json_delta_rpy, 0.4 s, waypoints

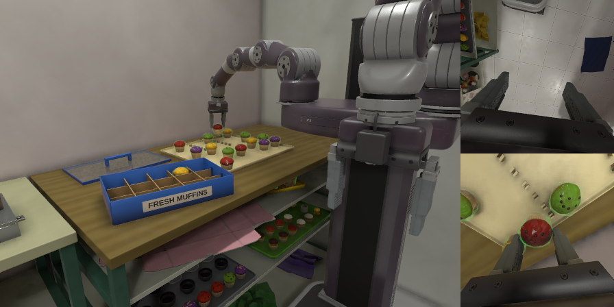R -147 -772 90, -11 -18 -98, 86 -52 0, 51. L 465 174 173, 0 0 -100, 0 100 0, 94. Base. Camera 849 275 358, -69 -66 -28, -69 72 -2

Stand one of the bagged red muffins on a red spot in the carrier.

{"right": {"position": {"x": 69.2, "y": 44.2, "z": 36.7}, "rotation": {"roll": -0.1, "pitch": 0.1, "yaw": 5.0}, "grip": 0.52}, "left": {"position": {"x": 0.1, "y": 0.2, "z": -0.1}, "rotation": {"roll": -0.1, "pitch": 0.0, "yaw": 0.0}}, "base": {"forward": 0.0, "left": 0.1, "turn_left": 0.0}}
